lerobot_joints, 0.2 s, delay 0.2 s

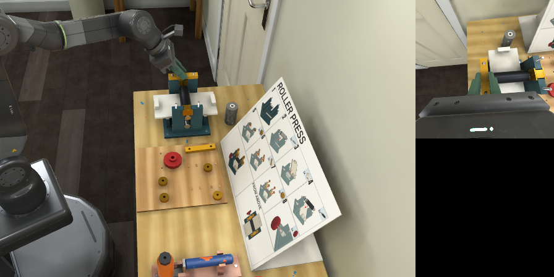R joints -10 22 80 -24 50 44, 645 -31 140, 52 -23 -82, -40 -92 0, 17. Torso joints 227. Base. Camera 198 -833 937, 37 52 -77, 85 -52 5
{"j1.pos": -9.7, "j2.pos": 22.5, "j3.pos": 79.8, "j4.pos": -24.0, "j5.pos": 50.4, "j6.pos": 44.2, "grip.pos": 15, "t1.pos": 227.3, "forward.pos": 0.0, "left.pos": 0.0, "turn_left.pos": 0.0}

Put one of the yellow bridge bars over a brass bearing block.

{"j1.pos": -9.8, "j2.pos": 22.5, "j3.pos": 80.1, "j4.pos": -24.1, "j5.pos": 50.1, "j6.pos": 44.4, "grip.pos": 25, "t1.pos": 227.4, "forward.pos": 0.0, "left.pos": 0.0, "turn_left.pos": 0.0}
